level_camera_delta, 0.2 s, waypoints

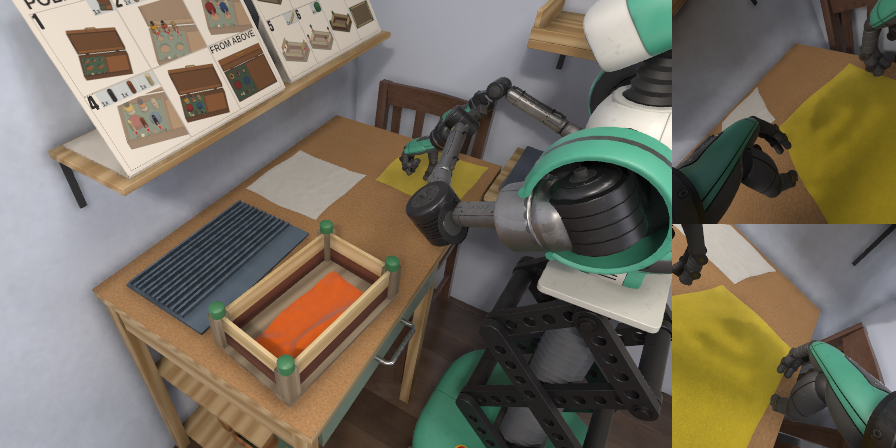R 347 734 1235, 0 100 0, -89 0 46, 32, tips 15 23 124, 24 71 125, 6 71 125, -10 40 66, -22 39 59. L 225 715 1053, 0 100 -1, 75 0 -67, 32, tips 15 -23 124, 24 -70 126, 6 -71 125, -10 -40 66, -21 -39 59. Base. Camera 1585, 0 65 76, 100 0 0

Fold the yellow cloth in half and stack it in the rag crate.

R499510500500501500501t500500500i500500500m500500500r500500500l500500500 L500521501501500500499t500500500i500500500m500500500r500500499l500499500 B500500500
